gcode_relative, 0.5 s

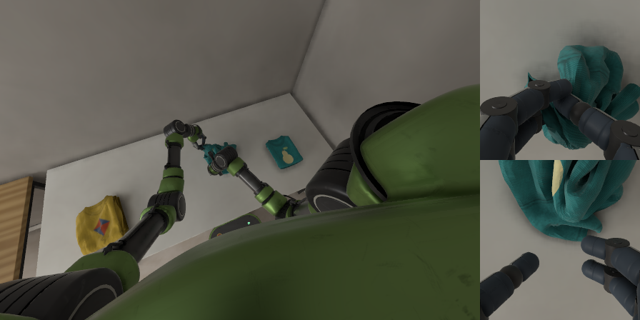R 442 -59 144, 30 -18 -94, 12 -97 22, 35, tips 0 -27 145, 12 26 147, -12 26 147. L 611 -7 154, -12 -12 -99, 58 -82 3, 0, tips 0 3 144, 12 1 145, -12 -5 148. Base. Camera 90 -24 964, 39 -17 -90, -39 -92 0

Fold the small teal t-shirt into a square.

T1 G91 G1 X25.1 Y40.8 Z-25.5 A-3.4 B-4.7 C1.5 S35.6
